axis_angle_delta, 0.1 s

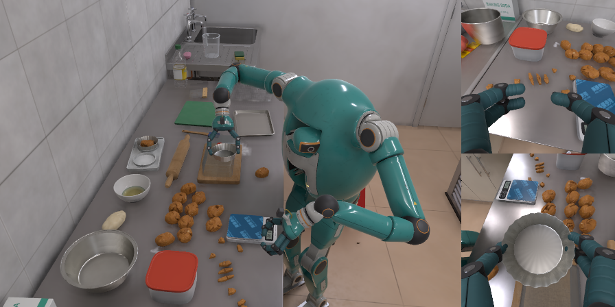R 336 -230 177, 31 54 -78, 87 -49 0, 94, tips 0 -58 146, 12 55 147, -12 52 147. L 493 241 152, 66 -42 -62, -53 -85 0, 36, tips 0 27 129, 12 -26 131, -12 -26 131. Base. Camera 1047 907 1078, -45 -69 -56, -83 55 -1

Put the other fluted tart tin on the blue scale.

right position: 0.2 5.2 0.0; rotation: 0.11 0.02 0.99 4.5; gripper: 7.9; thumb: 0.0 1.0 0.1; index: 0.0 -1.3 0.0; middle: 0.0 -0.7 0.0
left position: 0.0 0.0 0.0; rotation: -0.74 -0.15 -0.66 0.1; gripper: 3.5; thumb: 0.0 0.0 0.0; index: 0.0 0.0 0.0; middle: 0.0 0.0 0.0
